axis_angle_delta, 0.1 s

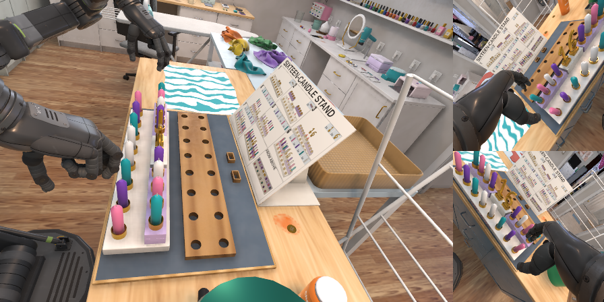R 373 -212 195, 1 1 -100, 91 42 1, 63, tips 15 8 125, 24 86 125, 6 86 125, -10 41 64, -21 39 59. L 447 218 216, 0 0 -100, -91 42 0, 70, tips 15 -4 124, 24 -89 125, 6 -89 125, -10 -40 66, -21 -39 59. Base. Camera 492 -510 508, 26 74 -62, 96 -17 20

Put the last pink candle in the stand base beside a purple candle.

right position: -1.3 0.0 1.5; rotation: -0.52 0.85 0.13 0.5; gripper: 7.0; thumb: 0.0 -0.4 0.0; index: 0.0 0.3 0.0; middle: 0.0 0.3 0.0; ring: 0.0 0.0 0.1; little: 0.0 0.1 -0.1
left position: 0.0 0.0 0.1; rotation: -0.72 -0.68 0.16 0.1; gripper: 7.0; thumb: 0.0 0.0 0.0; index: 0.0 0.0 0.0; middle: 0.0 0.1 0.0; ring: 0.0 0.0 0.0; little: 0.0 0.0 0.0
base: 0.0 0.0 0.0
